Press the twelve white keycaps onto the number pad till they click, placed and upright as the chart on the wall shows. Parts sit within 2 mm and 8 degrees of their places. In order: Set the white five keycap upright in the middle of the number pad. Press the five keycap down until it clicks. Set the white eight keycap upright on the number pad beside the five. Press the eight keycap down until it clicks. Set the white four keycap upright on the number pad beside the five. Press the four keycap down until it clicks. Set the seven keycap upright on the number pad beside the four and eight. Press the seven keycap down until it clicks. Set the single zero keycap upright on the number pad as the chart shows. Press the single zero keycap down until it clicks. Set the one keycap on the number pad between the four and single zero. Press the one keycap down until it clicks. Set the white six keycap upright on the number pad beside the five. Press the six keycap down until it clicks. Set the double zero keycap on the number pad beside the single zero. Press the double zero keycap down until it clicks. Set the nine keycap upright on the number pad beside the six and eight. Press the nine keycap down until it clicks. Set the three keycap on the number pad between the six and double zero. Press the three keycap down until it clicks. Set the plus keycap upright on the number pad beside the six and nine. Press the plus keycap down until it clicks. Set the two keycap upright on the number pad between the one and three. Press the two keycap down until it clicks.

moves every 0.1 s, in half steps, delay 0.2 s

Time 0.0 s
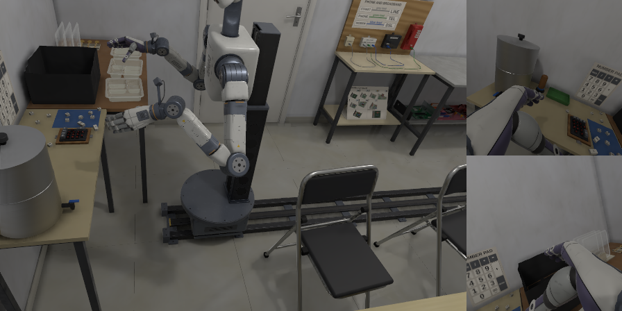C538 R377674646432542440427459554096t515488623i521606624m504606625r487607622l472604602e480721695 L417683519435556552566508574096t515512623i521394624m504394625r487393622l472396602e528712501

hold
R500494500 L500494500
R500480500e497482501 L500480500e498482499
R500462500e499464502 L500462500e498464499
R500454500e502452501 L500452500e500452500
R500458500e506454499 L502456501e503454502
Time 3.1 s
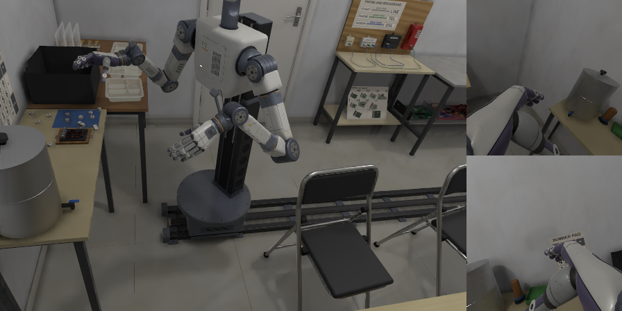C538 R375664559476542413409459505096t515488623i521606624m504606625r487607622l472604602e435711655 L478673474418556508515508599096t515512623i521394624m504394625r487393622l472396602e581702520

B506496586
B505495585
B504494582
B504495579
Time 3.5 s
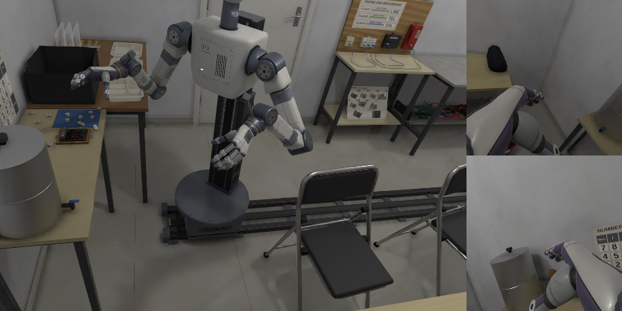C538 R389664524499542409411459482096t515488623i521606624m504606625r487607622l472604602e423711632 L511673468418556487489508599096t515512623i521394624m504394625r487393622l472396602e599702538

B504496577
B503495574
B502495570
B502496565
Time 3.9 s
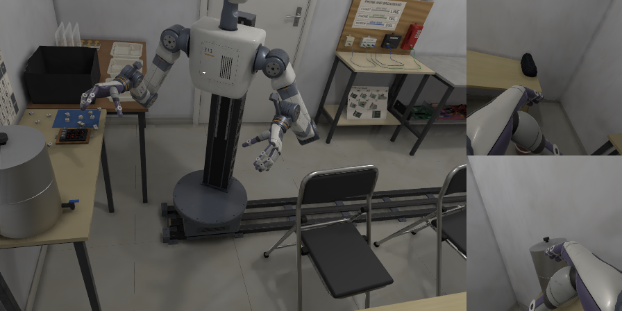C538 R410664496520542412417459462096t515488623i521606624m504606625r487607622l472604602e417711609 L541673471424556468466508594096t515512623i521394624m504394625r487393622l472396602e610702560

B502496559
B501496553
B501497547
B501498541
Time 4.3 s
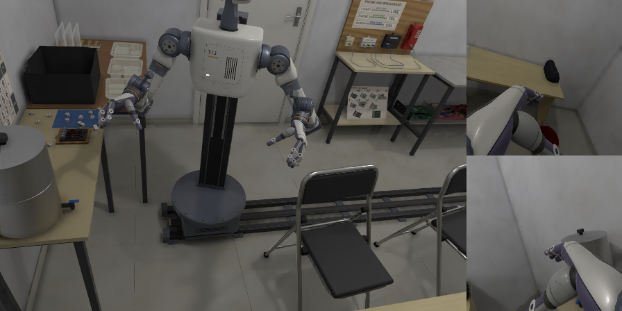C538 R432664478537542417427459446096t515488623i521606624m504606625r487607622l472604602e416711591 L565673479431556453448508585096t515512623i521394624m504394625r487393622l472396602e615702580

B500498535
B500498528
B501499520
B500499512
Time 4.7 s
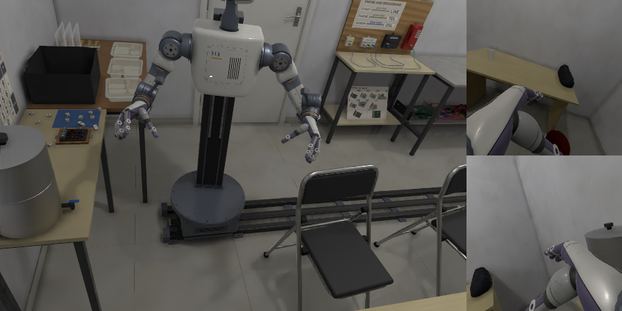C538 R448664469547542423434459437096t515488623i521606624m504606625r487607622l472604602e418711579 L580673487438556445438508578096t515512623i521394624m504394625r487393622l472396602e617702593

B500500505
hold
hold
hold
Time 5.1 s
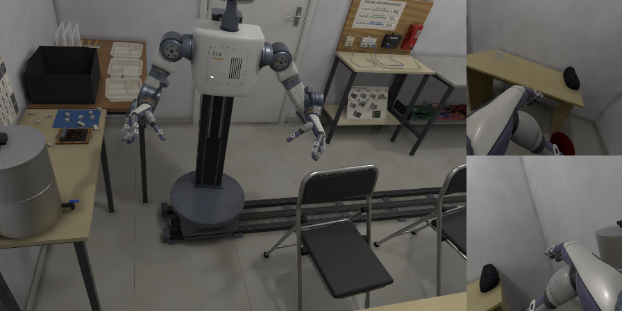C538 R453664467550542425437459435096t515488623i521606624m504606625r487607622l472604602e419711575 L584673489440556443435507575096t515512623i521394624m504394625r487393622l472396602e617702597

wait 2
Ri499500500m500493500r500499500
Ri497500500m500467494r500480501l501492504
Ri495500500m501444473r501448487l503463506
Ri495500500m502448457r502437457l507439486
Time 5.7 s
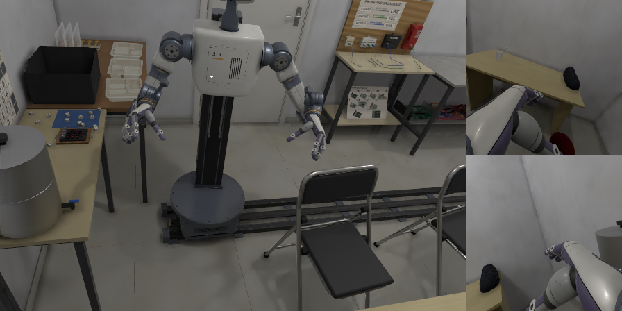C538 R453664467550542425437459435096t515488623i521606624m504606625r487607622l472604602e419711575 L584673489440556443435508575096t515512623i521394624m504394625r487393622l472396602e617702597

Rm501471460r502457447l506445457
Rm501491478r502485460l504473453
Rm501497492r501498486l501496471
Rm501500494r500500498l500501491
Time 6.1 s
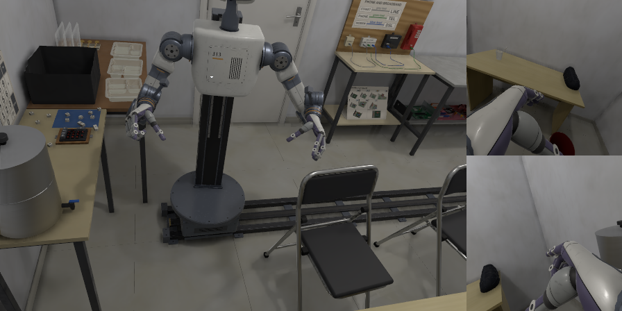C538 R453664467550542425437459435072t515488623i516605624m505545586r489541584l478543590e419711575 L585673489440556443435508575096t515512623i521394624m504394625r487393622l472396602e617702597

Rr500500497l501500497
Rm500501497r500500498
Rr500500498l500500499
Rr500500499
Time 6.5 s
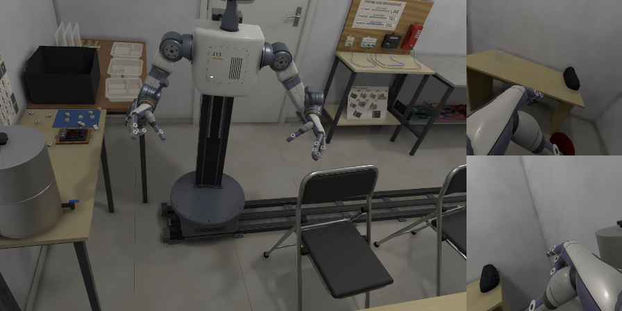C538 R453664467550542425437459435072t515488623i515605624m507544575r490540569l479539561e419711575 L585673489440556443435508575096t515512623i521394624m504394625r487393622l472396602e617702597

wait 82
R499500502t500501501i500498501
R490502505t500512501i500483499
R479502510
R469504518t500514501i500487496
R466502519i501487483
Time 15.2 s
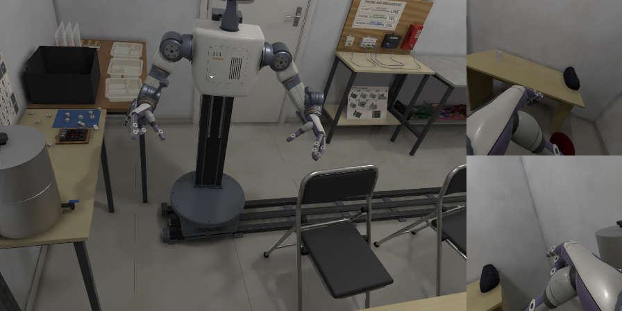C538 R452664467550542425437459435068t515490624i515600625m506544574r490540567l479539560e418711575 L585673489440556443435508575096t515512623i521394624m504394625r487393622l472396602e617702597

R477502513t500504498i501488485
R490500505t500506493i501490488
Rt501510485i501491497
Rt500510484i501488500
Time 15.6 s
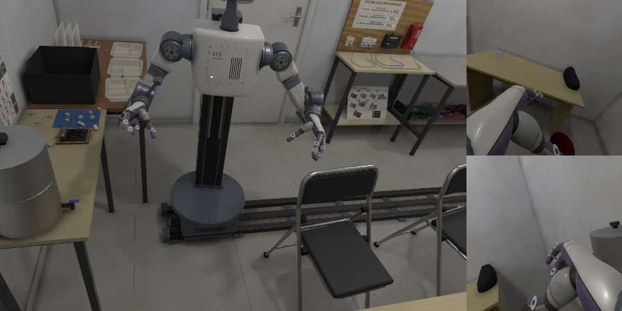C538 R447665470550542425437459435043t515504625i516580615m506544574r490540567l479539560e414709581 L584673489440556443435508575096t515512623i521394624m504394625r487393622l472396602e617702597

Rt501510488i501495500
Rt501510494i501495500
Rt501510498
Rt501510499i500497500
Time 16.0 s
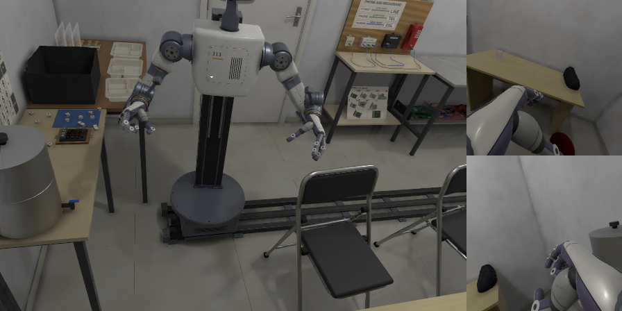C538 R446665470550542425437459435024t516516608i517567608m506544574r490540567l479539560e414709581 L585673489440556443435508575096t515512623i521394624m504394625r487393622l472396602e617702597

Rt500499499i500498499m500500499r500501499
Rt500501500i500499500m500499500
Rt500501500m499500500
Rm500500501
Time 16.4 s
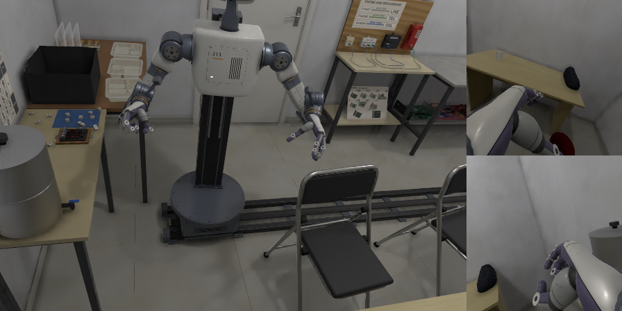C538 R446665470550542425437459435014t517525606i518564607m506544574r490540566l479539560e414709581 L585673489440556443435508575096t515512623i521394624m504394625r487393622l472396602e617702597

Rt500503500
R496504499502502501500t500501499i500498499m500500499
R469522496510508499500t500501500i500499500m500500499
R422556495523522498500t501501500i500501500m500501500e488494518
R363592501539540499500i500501500m500500501e481490533
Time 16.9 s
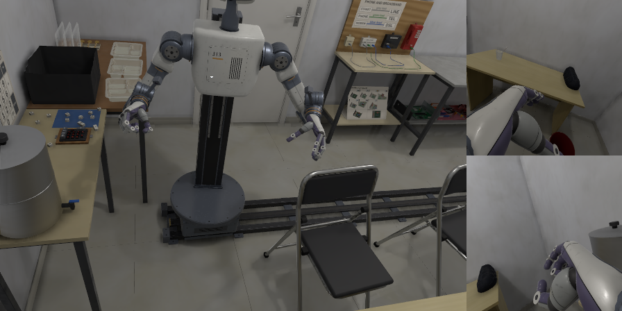C538 R446665470550543425436459435010t517528606i518564608m506543574r490541566l479539560e414709581 L585673489440556443435508575096t515512623i521394624m504394625r487393622l472396602e617702597

R308624520553558496500t500501500e477486542
R266638555564572494500e473480549
R241642600569584490500e469476554
R238628649570592488500e467470557
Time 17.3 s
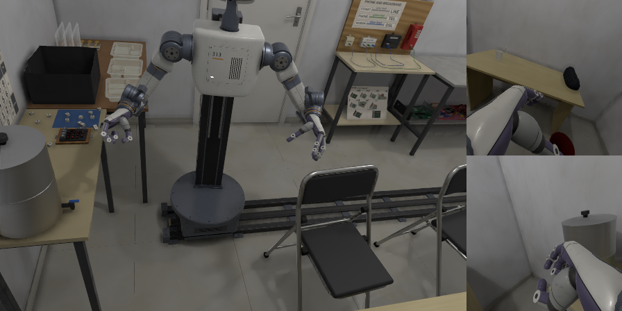C538 R422681471533559426422474444010t518529606i518564608m506543574r490541566l479539560e410707587 L585673489440556443435508575096t515512623i521394624m504394625r487393622l472396602e617702597

R252606689566598486500e468468556
R290572704558594488500e470466550
R333544699548586489500e473468542
R378522676540572490500e475470534
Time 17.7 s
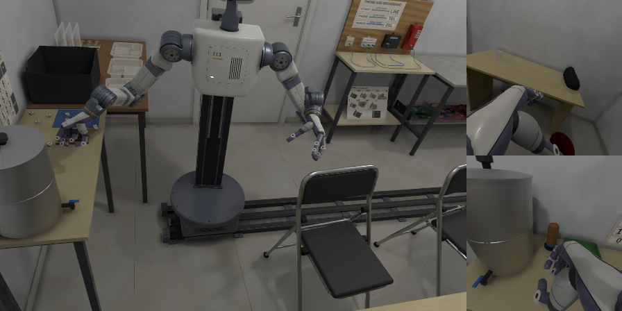C538 R371707497502587450400498492009t517530606i518564607m506543575r490541566l479539560e405702599 L584673489440556443435508576096t515512623i521394624m504394625r487393622l472396602e617702597

R420508634529554493500e480476523
R456500581518534495500e487484513
R483500537508516498500
R496500509
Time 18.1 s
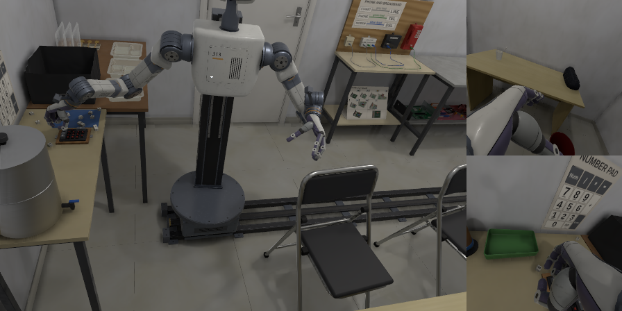C538 R344714532491597477408501539009t517530606i518564607m506543575r490541566l479539560e400697606 L585673489440556443435508575096t515512623i521394624m504394625r487393622l472396602e617702597

hold
hold
R495504497
R489510491
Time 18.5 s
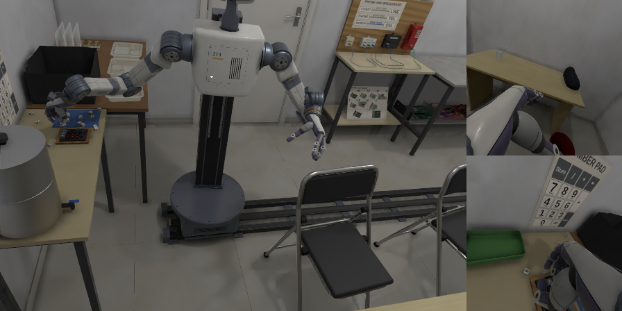C538 R342714537491598481411500546009t517530606i518564607m506543575r490541566l479539560e400696607 L585673489440556443435508575096t515512623i521394624m504394625r487393622l472396602e617702597

R483518486
R478530483502498501500
R474554481
R473574480500498500500
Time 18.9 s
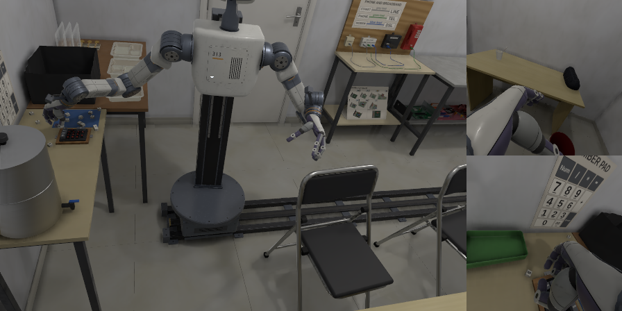C538 R340716535491598481411500546009t517530606i518564607m506543575r490541566l479539560e399696606 L585673489440556443435508575096t515512623i521394624m504394625r487393622l472396602e617702597

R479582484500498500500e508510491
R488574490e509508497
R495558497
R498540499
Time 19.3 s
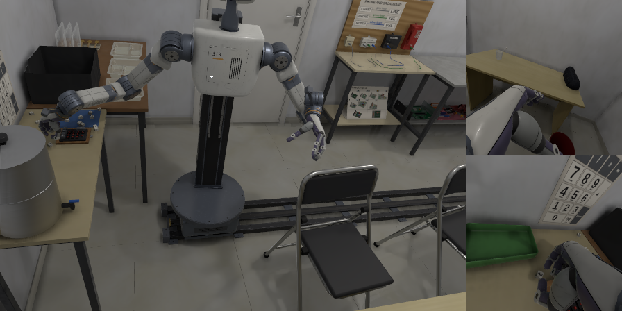C538 R335730532491598482410500544009t517530606i518564607m506543575r490541566l479539560e400697603 L584673489440556443435508575096t515512623i521394624m504394625r487393622l472396602e617702597

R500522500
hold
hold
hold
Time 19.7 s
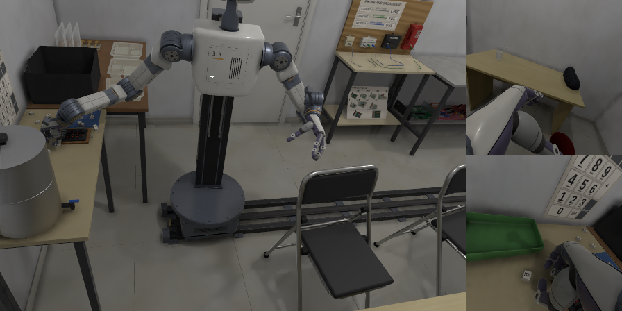C538 R335737532491598482410500544009t517530606i518564607m506543575r490541566l479539560e402699602 L585673489440556443435508575096t515512623i521394624m504394625r487393622l472396602e617702597

R501492498497500501500t500499500i500501500
R502486494496500502500
R503484485490502505500
R503486473480504508500
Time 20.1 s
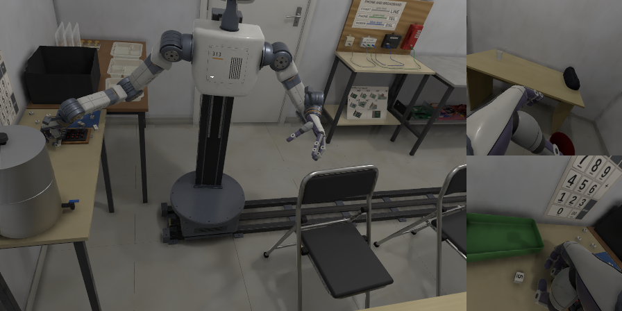C538 R335736531490598481410500544010t517529606i518565607m506543575r490541566l479539560e402699603 L585673489440556443435508575096t515512623i521394624m504394625r487393622l472396602e617702597

R505494460470506514500
R506504451465508517500
R505516460470506516500e530524494
R503520473481504511500
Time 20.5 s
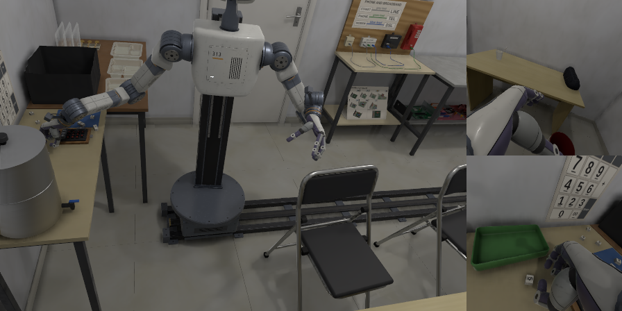C538 R335734525483593467412500547010t517529606i518565608m506543575r490541566l479539560e405701602 L585673489440556443435508575096t515512623i521394624m504394625r487393622l472396602e617702597

R502516489
R501506496
hold
hold
